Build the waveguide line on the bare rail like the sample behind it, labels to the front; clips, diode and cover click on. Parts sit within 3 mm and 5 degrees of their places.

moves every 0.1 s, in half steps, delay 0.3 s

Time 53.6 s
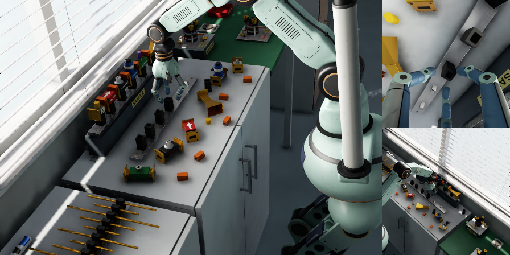C535 R462729631499600500405499532048t500468646i528516646m473516646e531624599

R570498566501472499500
R569502564501472499500
R568508563501474499500
R565516560501476499500
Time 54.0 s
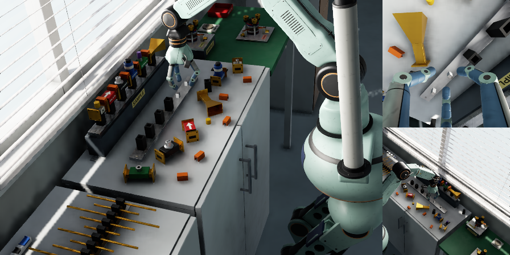C535 R476725645499600499401499514048t500468646i528516646m473516646e539619603

R552524547501482499500
R533530529501490499500
R515526513
R504514504
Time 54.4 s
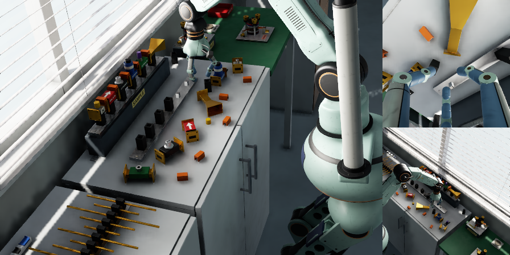C535 R491728658499600500400499495048t500468646i528516646m473516646e544619609

R500502500500500500500
R500500500
R500500500
R501506499t500504500i496498500m503498500
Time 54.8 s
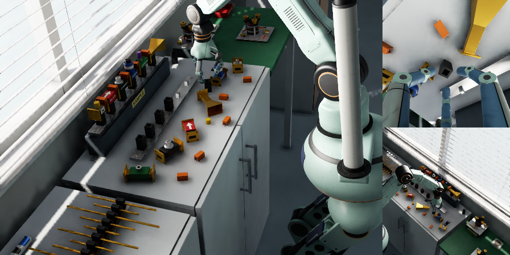C535 R494732661500600500400500491048t500468646i528516646m473516646e544620610

R503518494
R503526492i496498500m503498500
R502528496t500504500i496498500m503498500
R501526499i496498500m503498500
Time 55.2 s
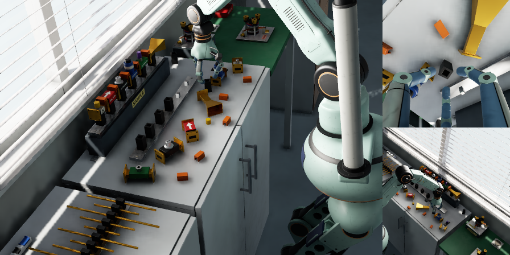C535 R494734660500600500400500492043t500471646i526515646m474515646e543620611

R500520500t500504500i496498500m503498500
R499510499t500504500i496498500m503498500
Ri496498500m503498500
R501502499t500504500i496498500m503498500
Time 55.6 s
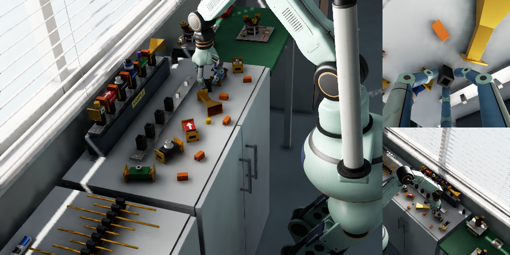C535 R494740660500600500400500492035t500474646i521513646m478513646e542622612

Rt500504500i496497500m504498500
Ri496497500
Rt500501500i497498499m503499499
Rt500505498i492495496m508496496
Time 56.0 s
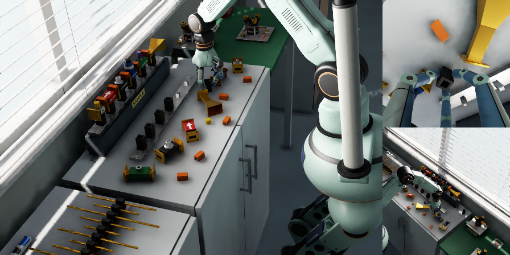C535 R494740660500600500400500492027t500479646i518511647m481511647e541623612

Rt500509495i487493492m513493493
R499488501t500510495m513493493
R499466501t500509496
R490450495500508500500
R473446487500518500500t500508497i487495494
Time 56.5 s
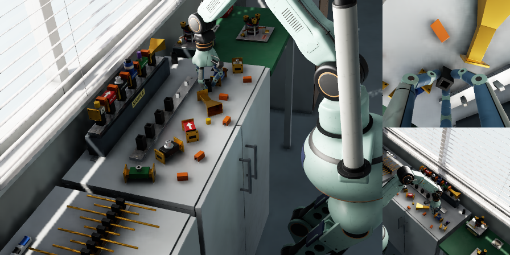C535 R494739660500600500400500492024t500480645i517509646m482510646e542622612

R450456476499528499500
R427472467499538499500
R415486462500540500500
R415496462500540500500
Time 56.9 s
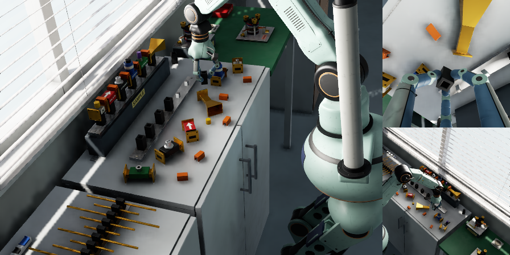C535 R489728657500600500400500504023t500481645i517509646m482510645e542619608

R432504468500532500500
R451510477500518500500
R472510488
R490506495
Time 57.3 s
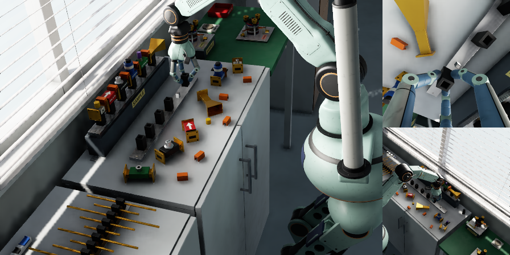C535 R471727649501600500405501533023t500481645i516509646m482509645e534625606

hold
hold
R496506501
R494512503499498499500
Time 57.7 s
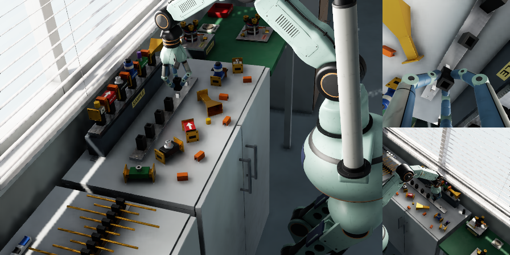C535 R467728647501600500406501535023t500481645i516509646m482509645e532627605

R494516503i487495494m513495494
R497516503501498499500
R500514500
R500512500500500500500
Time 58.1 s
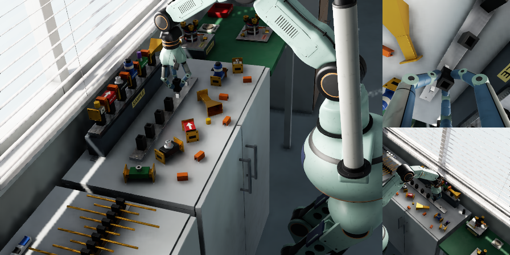C535 R466731648501600499406501534023t500481645i516509646m482509645e531629606

R500516500
R500520500
R500520500
R500518500
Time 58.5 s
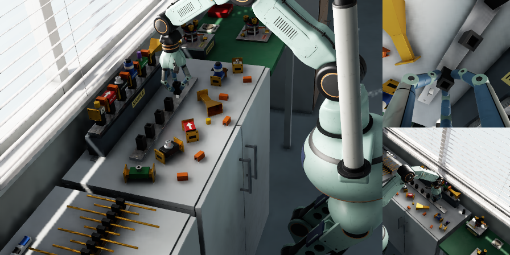C535 R466734648502600500406501534023t500481645i516509646m482510645e529630607

R500510500
Ri487496494m514496494
hold
R500502500
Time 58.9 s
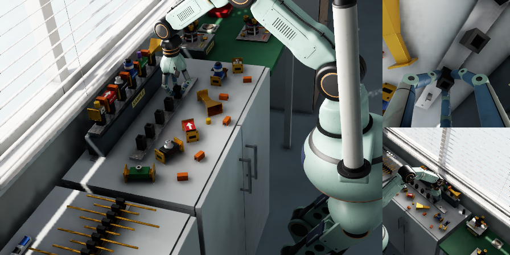C535 R466737648502600500406501534023t500481645i516509646m482510645e528632607

Rt500506497i490497496m510497496
Rt500502499i496499499m504499499
Rt500499500i501500500m499500500
Rt500497500i503501500m497501500
Rt500495500i504502500m496502500
Rt500489500i510506500m491506500
Rt500490501m493505501
hold
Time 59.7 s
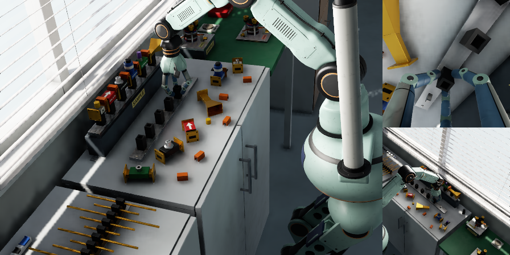C535 R466738648502600500406501534029t500478645i519511646m479511646e528632607

Ri503502501
Rm500501500
hold
hold
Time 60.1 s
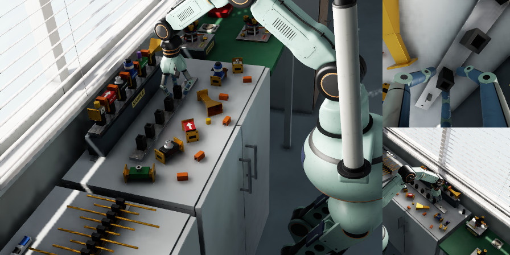C535 R466738648502600500406501534048t500468646i528516647m473516646e528632607

R500496500
R500474500
R500448500
R503422506
R505406514
R511402529
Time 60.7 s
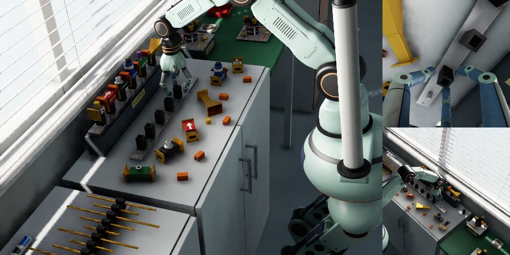C535 R466732648501600500406501534048t500468646i528516647m473516646e530629606

R514406547
R516424570500498500500
R516444587501490499500
R511466599506468500500
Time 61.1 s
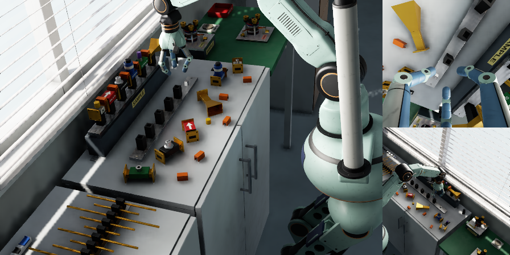C535 R469711654501600500406501534048t500468646i528516647m473516646e536624606

R506480605510442502500
R500492602516422499500
R495502596518410496500
R488510594519402493500
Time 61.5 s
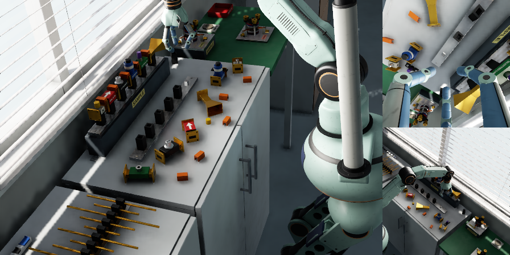C535 R471702675500600504400500510048t500468646i528516647m473516646e535630616

R485518594521400491500
R481528590522404488500
R478538584523406484500
R477552577523406481500
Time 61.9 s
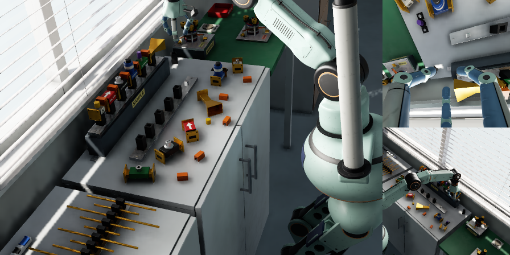C535 R469703696498599517419508442048t500468646i528516647m473516646e532642625

R476564567525408479500
R479582553523414478500
R482590536520428481500
R488582519515454486500
